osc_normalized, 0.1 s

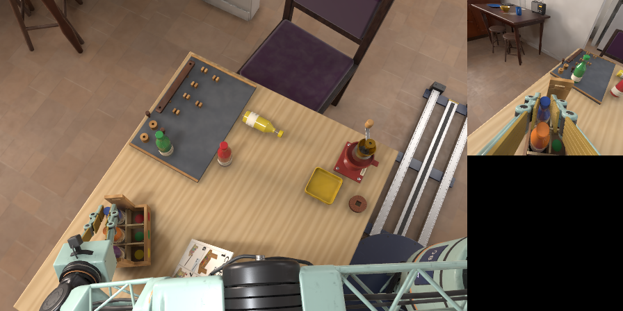R 1011 361 164, 42 -61 -67, -82 -57 1, 24. Base. Camera 585 357 1276, 17 -28 -94, -86 -51 0

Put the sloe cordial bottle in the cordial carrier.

[0.001, -0.002, -0.002, 0.000, 0.000, 0.000, 0.62, 0.000, 0.000, 0.000]
